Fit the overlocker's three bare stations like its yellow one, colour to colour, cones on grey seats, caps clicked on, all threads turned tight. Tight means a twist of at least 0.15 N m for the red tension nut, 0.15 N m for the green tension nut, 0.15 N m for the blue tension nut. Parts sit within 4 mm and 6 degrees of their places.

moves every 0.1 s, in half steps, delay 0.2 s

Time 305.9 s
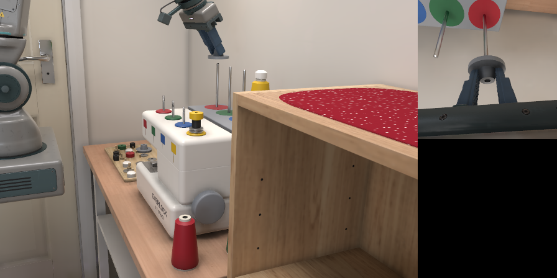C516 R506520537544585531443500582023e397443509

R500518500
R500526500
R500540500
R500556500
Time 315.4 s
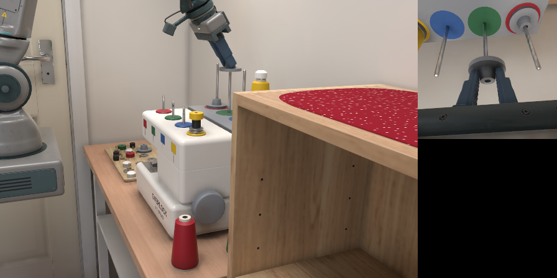C516 R513526519549585521460500592024e402445510

R500574500
R498574500
R498570500
R500554500
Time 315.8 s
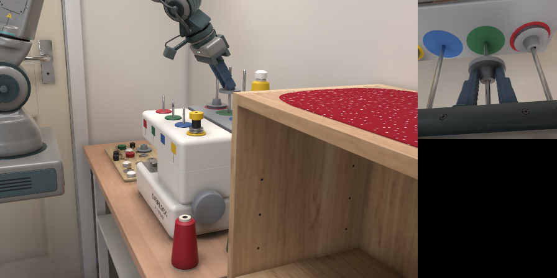C516 R513540519549585521460500592024e408447512

R500536500
R500516500
R498506500
hold
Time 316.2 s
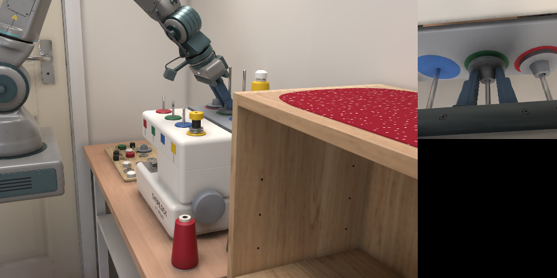C516 R513552519549585521460500592024e414449512

hold
R498504500500500502510
hold
hold
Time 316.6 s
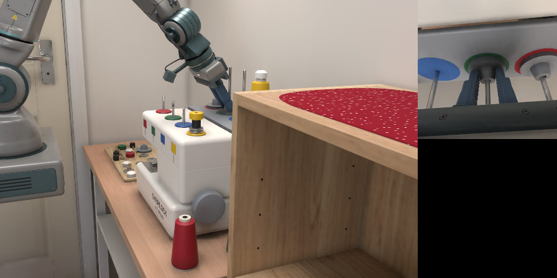C516 R513552519549585521460500592024e414449512

R500502500500500500500
R496494500
R490482497
R478462493
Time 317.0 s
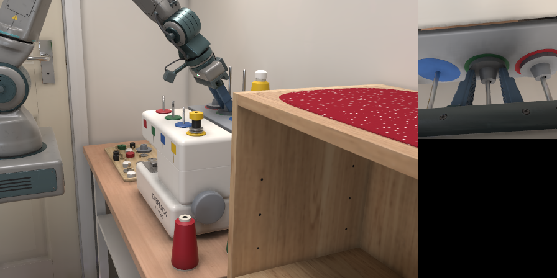C516 R513552519549585521460500592034e415449512

R467440490
R449446513500488500500
R430478554500468500500
R416514589500452502500
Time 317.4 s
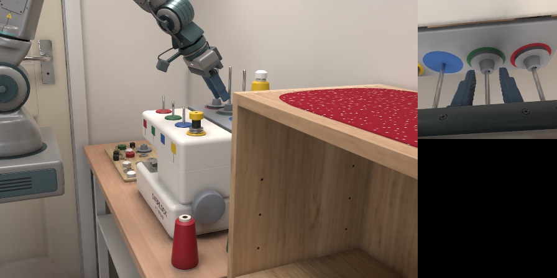C516 R506542519549584522458500591034e404445510

R407530602500442502500
R405534604500440500500
R407536602500438500500
R411540605500438500500
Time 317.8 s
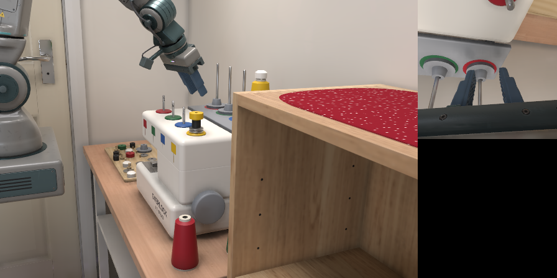C516 R489547537537585538428500570034e397443508

R415544607500438502500
R419546607500440502500
R423550607500440502500
R429552608502440500500
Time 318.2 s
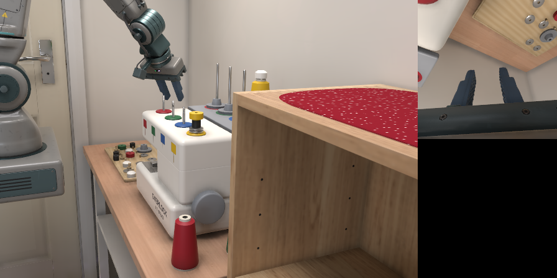C516 R473554555521585548408500539034e398444510

R435556610502438500500
R441560609500438500500
R443562609500440500500
R445566607500440500500
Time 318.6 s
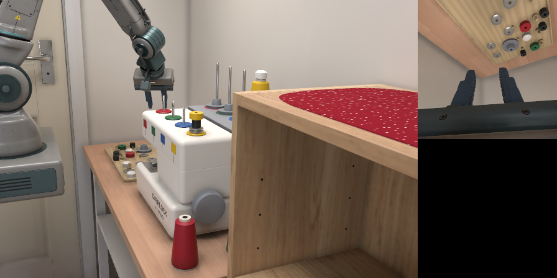C516 R459565577499585553400500498034e407447518

R449570603500440500500e563556584
R456580593500446500500
R461590580500460500500
R472592558502476500500
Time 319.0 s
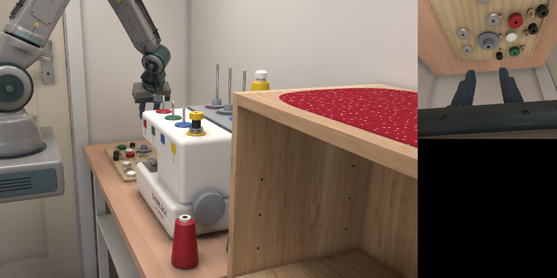C516 R447580600476585547411500454034e423459537

R484584535
R495566516500498500500
R500544504
R502524500
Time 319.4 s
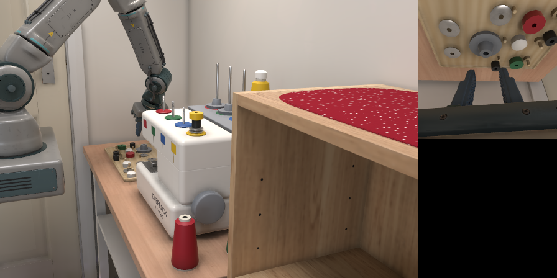C516 R443597608470585544417500444034e433472547

R502510498
hold
hold
R500512500
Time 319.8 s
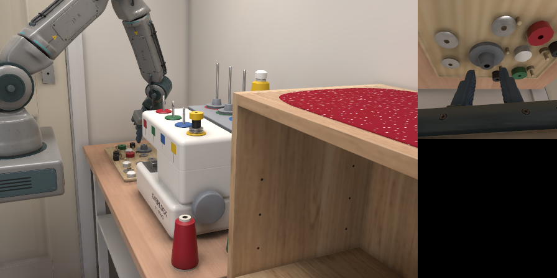C516 R443600608470585544417500444034e435474548

R500524498
R500532498
R500528498
R500518500
hold
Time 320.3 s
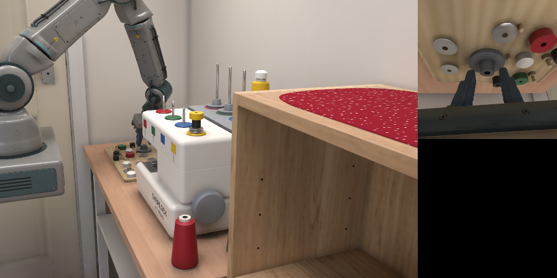C516 R443604608470585544417500444034e437476548

hold
hold
R500500498500500500466
hold
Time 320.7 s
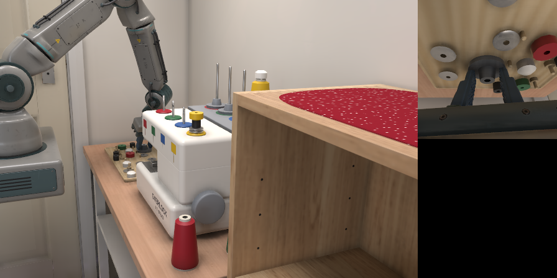C516 R443606608470585544417500444034e439478549

hold
hold
R500490500
R500476500
R502450496
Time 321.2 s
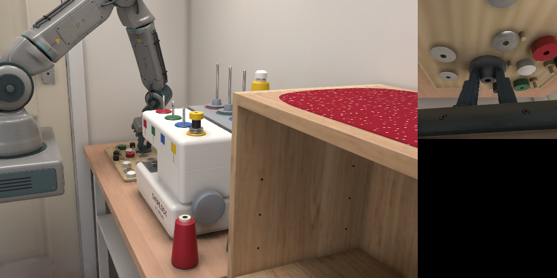C516 R443606608470585544417500444023e439478549

R509424491
R523402477500508500500
R540392462500522500500
R555392447500536500500
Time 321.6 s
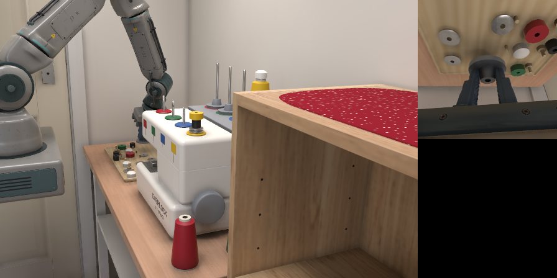C516 R444595607471585544417500445023e434472546

R566394438500544500500
R568396434500546500500
R570398434502546500500
R568398434502546500500
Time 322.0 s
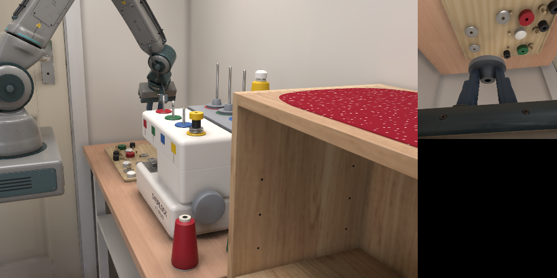C516 R458571595485585551404500471023e419455532

R570398432500546500500
R570396432500546500500
R570398432500546500500
R569402428500546500500
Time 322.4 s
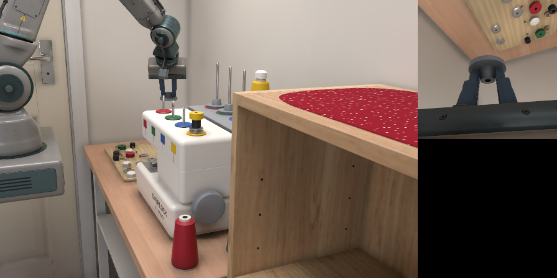C516 R470553583499585553400500498023e410449523

R569406422500546500500
R570412414500546500500
R572420406500546500500
R573430398500546500500
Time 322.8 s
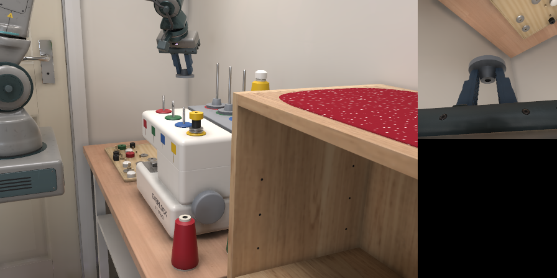C516 R483534568516584551404500530023e401445515

R569440390500548500500
R567450384498548500500
R566462378498546500500
R564470376500546500500
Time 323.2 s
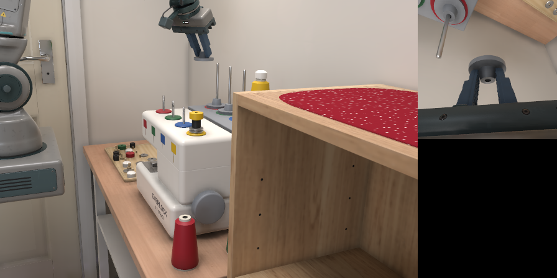C516 R498520548531585544419500559023e397443510

R562476372500546500500
R560478372500546498500
R560486376498544498500
R553502391500536500500
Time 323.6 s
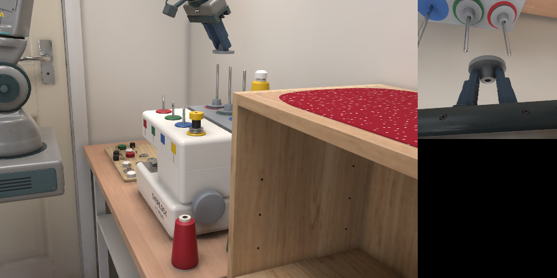C516 R512514520544585530444500583023e401444508

R539522416500522500500
R525534447500510500500
R509534477
R502524494
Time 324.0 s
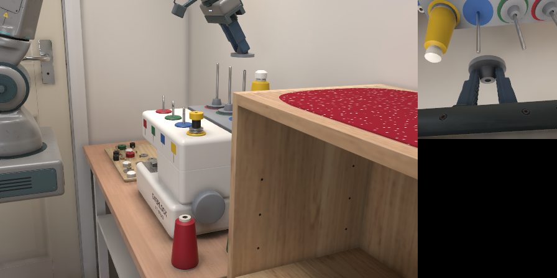C516 R521517502548585522460499592023e409446508

hold
hold
hold
hold
